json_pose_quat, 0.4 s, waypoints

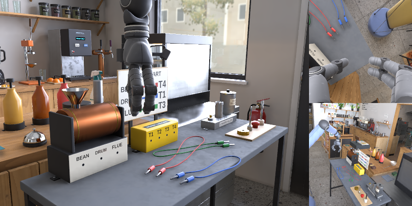R 639 148 245, -9 4 -100, -91 41 10, 53, tips 0 -45 173, 15 30 161, -15 30 161. Base. Camera 87 552 397, 76 -63 -19, -64 -77 1
{"arm": {"position": [0.639, 0.148, 0.245], "rotation": [0.025, 0.540, -0.840, -0.042], "gripper": 0.053, "thumb": [0.000, -0.045, 0.173], "index": [0.015, 0.030, 0.161], "middle": [-0.015, 0.030, 0.161]}, "base": [0.000, 0.000, 0.000]}

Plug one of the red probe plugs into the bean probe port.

{"arm": {"position": [0.704, 0.071, 0.170], "rotation": [0.048, 0.734, -0.676, -0.048], "gripper": 0.027, "thumb": [0.000, -0.027, 0.159], "index": [0.015, 0.021, 0.160], "middle": [-0.015, 0.021, 0.160]}}
